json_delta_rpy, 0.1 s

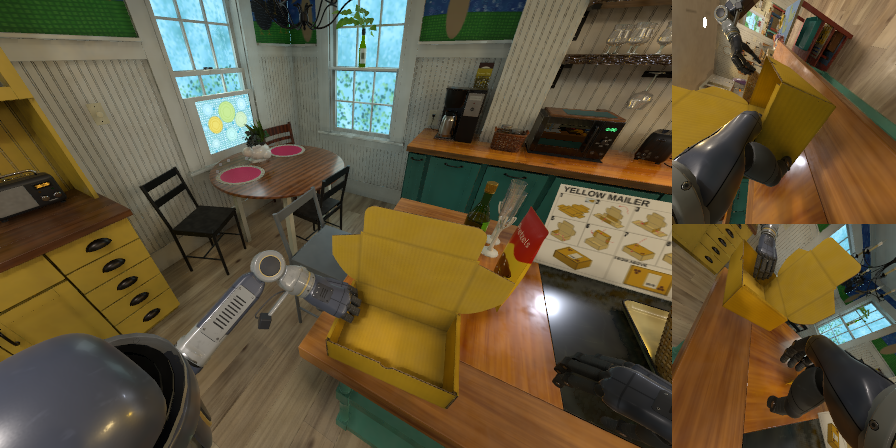R 423 -266 192, 38 9 -92, 41 88 25, 56, tips 15 11 124, 21 82 125, 4 82 125, -13 83 122, -27 85 109. L 446 171 122, 46 -21 -86, 10 98 -18, 3, tips 12 -37 121, 22 -56 124, 5 -55 126, -12 -56 121, -28 -57 110. Base. Head 26 36. Camera 112 38 655, 73 35 -58, 43 -90 0

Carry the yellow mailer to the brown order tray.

{"right": {"position": {"x": 0.3, "y": 1.0, "z": 0.2}, "grip": 0.59}, "left": {"position": {"x": 0.1, "y": 1.0, "z": -0.2}, "grip": 0.00}, "base": {"forward": -0.7, "left": -2.4, "turn_left": -0.3}}
